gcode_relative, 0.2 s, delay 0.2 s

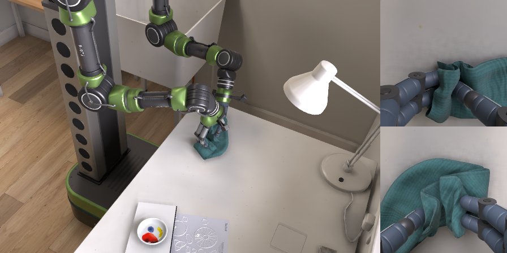R 453 -64 151, 0 0 -100, -40 -91 0, 37, tips 0 -27 146, 12 27 146, -12 26 146. L 434 70 129, 1 -1 -100, 29 -96 1, 11, tips 0 17 145, 12 -10 146, -12 -12 147. Base. Camera 820 -1005 1191, -31 64 -70, 88 47 5

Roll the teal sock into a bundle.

T1 G91 G1 X2.4 Y5.4 Z23.2 A0.0 B0.0 C0.0 S36.5
T2 G91 G1 X1.0 Y-1.9 Z0.1 A0.0 B0.0 C0.0 S0.0
T2 M100 (thumb) 0.0 -3.3 -0.1
T2 M100 (index) 0.0 3.7 0.0
T2 M100 (middle) 0.0 3.4 -0.3
